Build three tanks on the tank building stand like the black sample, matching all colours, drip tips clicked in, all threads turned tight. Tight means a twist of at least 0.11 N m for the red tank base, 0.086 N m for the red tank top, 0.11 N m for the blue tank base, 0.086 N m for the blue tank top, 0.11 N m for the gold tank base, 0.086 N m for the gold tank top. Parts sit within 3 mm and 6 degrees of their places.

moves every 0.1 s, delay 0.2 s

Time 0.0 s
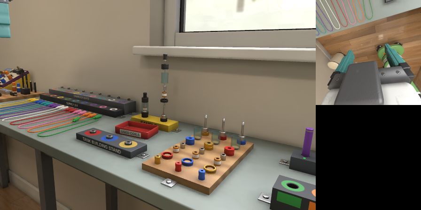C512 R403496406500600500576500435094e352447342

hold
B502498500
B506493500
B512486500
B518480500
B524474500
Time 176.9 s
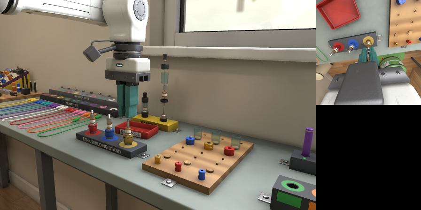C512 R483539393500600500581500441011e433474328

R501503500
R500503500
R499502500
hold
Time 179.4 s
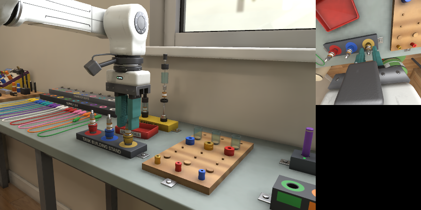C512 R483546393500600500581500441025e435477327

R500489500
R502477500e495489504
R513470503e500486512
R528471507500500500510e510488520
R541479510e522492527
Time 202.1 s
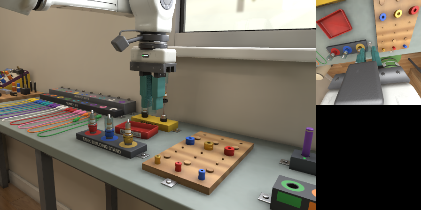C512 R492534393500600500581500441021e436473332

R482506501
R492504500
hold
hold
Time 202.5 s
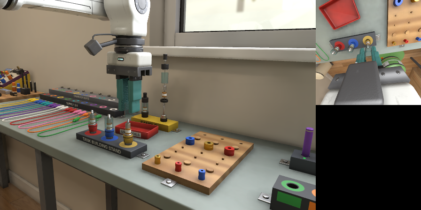C512 R483537393500600500581500441021e432473328

hold
R501503500
R501506500
R500511500
R500514500
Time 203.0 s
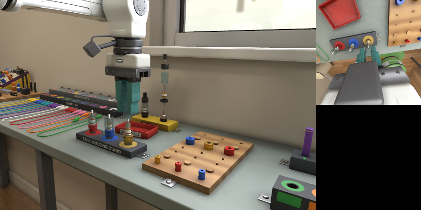C512 R483538393500600500581500441021e433473328

R500516500e503503500
R500515500
R499511500
R500508500
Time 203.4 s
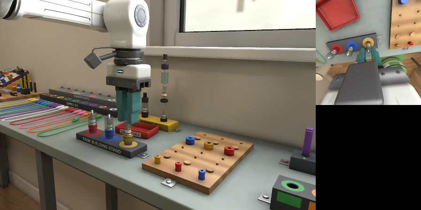C512 R483544393499600500581500441021e434475328

R500505500
R500503499
R500503499
R500503500
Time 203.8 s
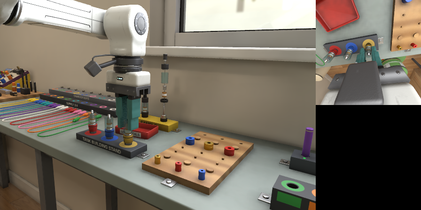C512 R483547393500600500581500441021e435476327

hold
hold
R500500500500500500514
hold
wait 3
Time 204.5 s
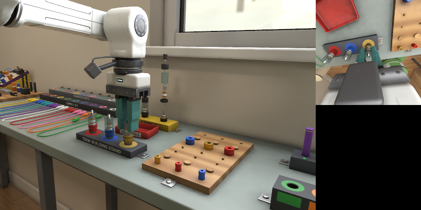C512 R483548393500600500581500441021e435476327

hold
hold
hold
hold
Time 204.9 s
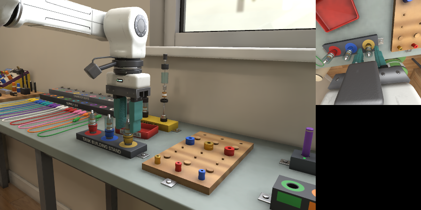C512 R483548393500600500581500441035e435476327

hold
R500490500
R501479499
R506469496
R514468492
R527475485
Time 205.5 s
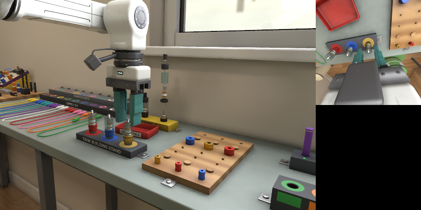C512 R484540392500600500581500441035e433474328

R538487480e510501509
R546496479e517505512
R547501482e522508514
R548505486e527510516
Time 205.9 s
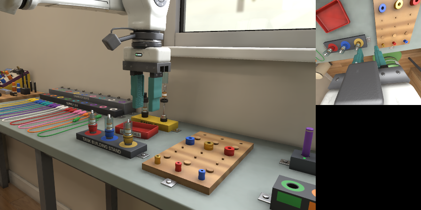C512 R499533386500600500581501441035e437474331

R549507490e531509517
R549510494e534508518
R548513496
R546517499
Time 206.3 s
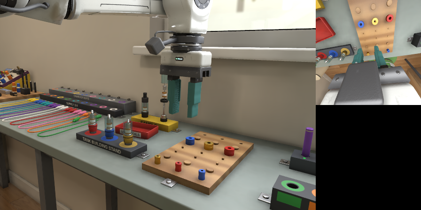C512 R519536382499600500581500441035e449477339

R544521500
R535525501
R525527500
R514522501
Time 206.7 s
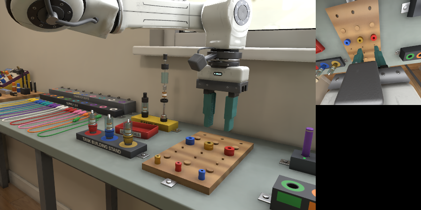C512 R537545383499600499581500441035e464482345

R506516500
R501508500
hold
hold
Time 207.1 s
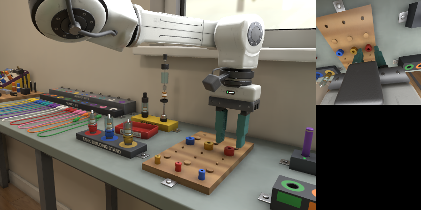C512 R541552383500600500581500441035e469484344

hold
R500505500
R500511500
R500511500
R500507500
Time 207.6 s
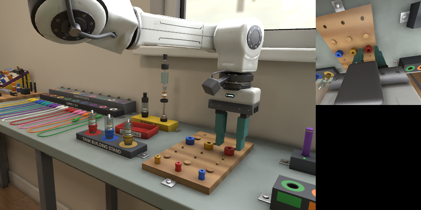C512 R541555383500600500581500441035e469485343

R500503500
R500501500
hold
R500500500500500500478
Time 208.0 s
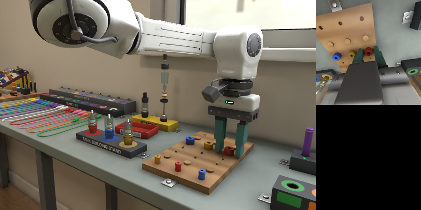C512 R541557383500600500581500441035e470486343

hold
hold
hold
hold
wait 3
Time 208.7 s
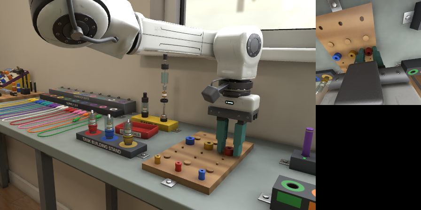C512 R541557383500600500581500441022e470486343

hold
R500499500500500500490
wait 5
R500489500500478500500e498501499
R498477500501456500500e497504495
R487468505501446500500e491506491
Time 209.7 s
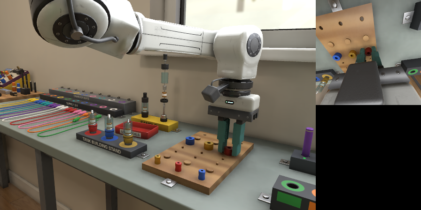C512 R541555383500600500587500451021e470486343

R474467510500445500500e485506489
R461472515500444500500e481506487
R454479517500444500500e480507484
R450485520500445501500
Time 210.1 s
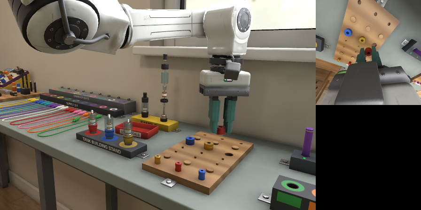C512 R531542386500600500596500527021e464489338

R449489520500445501500
R448492520500445500500e488507484
R448494520500445500500e489505487
R448495521500445501500e491503490
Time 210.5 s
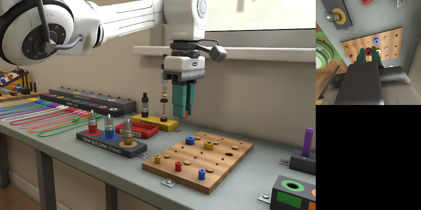C512 R510537394500600500547500588021e458492330

R449496520500445501500e494503492
R448497521501446501500e494501494
R448498521501446501500e495499497
R448499520501445501500e495498500
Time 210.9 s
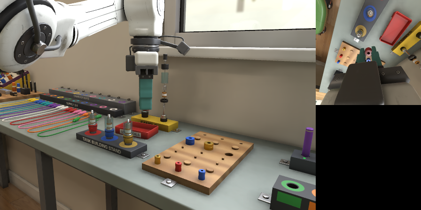C512 R487536402500600500469500595021e455493327

R449501520500448500500e495495503
R454502518500467500500e493492505
R461503516e491489506
R472504511501499501500e492491505
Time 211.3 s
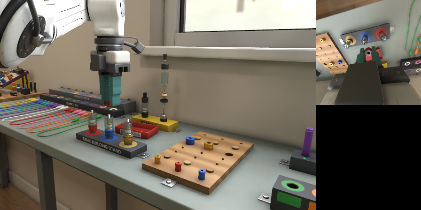C512 R466536409501600499416501554021e452491328

R482505507
R492503503
hold
hold
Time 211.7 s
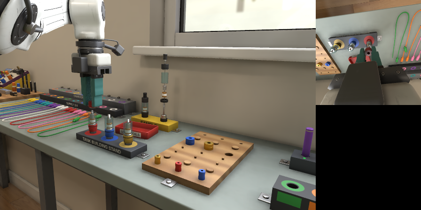C512 R457538412500600500415500553021e450488329

hold
R500501500
R500503500
R500503500
R500503500
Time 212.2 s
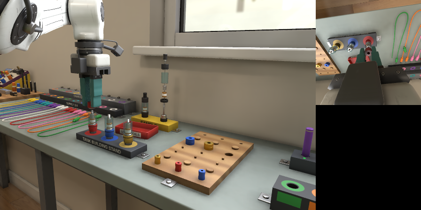C512 R457539412500600500416500553021e450488329

R500503500
hold
R501501500
hold
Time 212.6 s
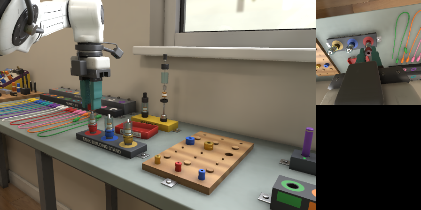C512 R457540412500600500416500554021e450488329

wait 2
R500502500
R500503500
R500504500
R500503500500503500500
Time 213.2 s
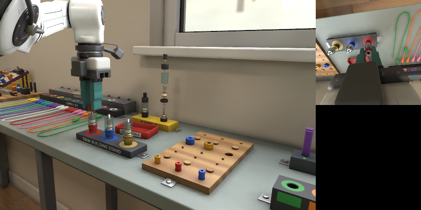C512 R457541412500600500416500554021e451489329

R500502500500522500500
R500500500500542500500
R500500500500552499500e489491501
R500500500500553499500
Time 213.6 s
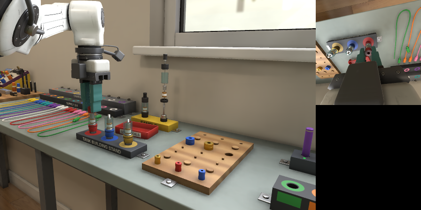C512 R457541412499600500428500570021e450488329

R500500500500553500500
R501500500500554500500e490491503
R501500500500554500500
R500500500500554500500
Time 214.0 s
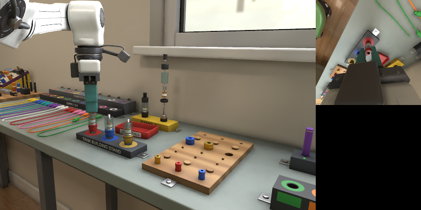C512 R457541412500600500497500600021e445484330

R500500500499554500500
R500500500499554500500e492489503
R500500500500553500500
R500500500500553500500
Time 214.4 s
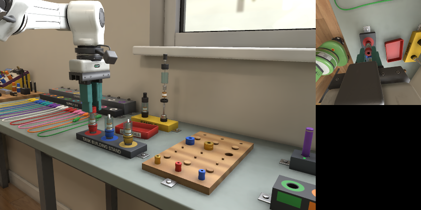C512 R457541412500600500569500573021e442480330

R500500500500554500500e493490503
R500500500500554500500
R500500500500554500500
R500500500500554500500
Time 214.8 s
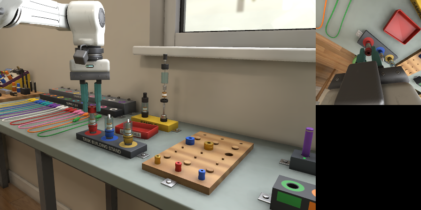C512 R457541412500600500600500504021e439476331

R500500500500554500500e494489503
R500500500500553500500
R500500500499553500500
R500500500500554500500
